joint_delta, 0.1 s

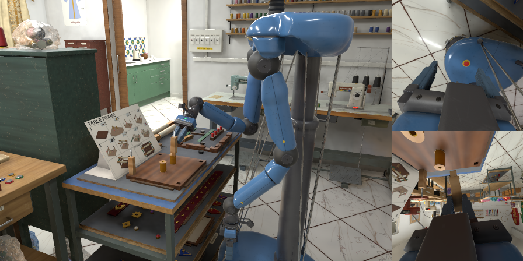R joints -22 -1 123 35 -81 134, 444 69 972, 31 74 -60, -95 30 -12, 23. L joints 1 -23 69 0 -46 -1, 176 216 513, 0 0 -100, 0 -100 0, 94. Torso joints 667. Base. Camera 154 1357 1436, 14 -94 -30, -99 -15 0

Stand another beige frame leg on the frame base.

R428499450528588528477 B500500500
